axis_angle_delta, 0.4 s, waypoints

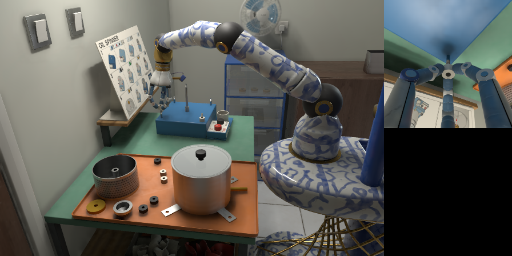R 635 -218 132, 12 7 -99, -3 100 7, 16, tips 0 -16 146, 15 8 146, -13 8 146. Base. Camera 280 899 594, 18 -88 -44, -98 -18 -4

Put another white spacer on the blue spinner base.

position: -0.1 -0.1 -1.3; rotation: -0.84 -0.38 -0.39 0.1; gripper: 0.1; thumb: 0.0 0.7 -0.3; index: -1.1 -0.7 -0.5; middle: 1.0 -0.5 -0.5
base: 0.0 0.0 0.0
